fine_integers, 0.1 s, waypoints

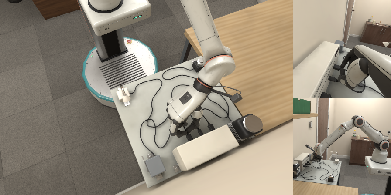R 772 32 842, 46 -4 -89, -9 -100 -1, 0, tips 22 54 154, 27 75 157, 9 62 97, -14 59 86, -30 57 78. Base. Camera 828 -164 1537, -34 17 -92, 45 89 0
77212,3234,84223,30313,-1464,7492,0,2224,5449,15421,2668,7509,15659,921,6203,9651,-1396,5859,8577,-3038,5694,7788,0,0,0

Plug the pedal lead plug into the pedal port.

78048,3292,84382,30299,-1468,7542,0,2527,5947,15225,2768,6909,15359,913,6211,9612,-1478,5841,8557,-3031,5692,7719,17,-22,0
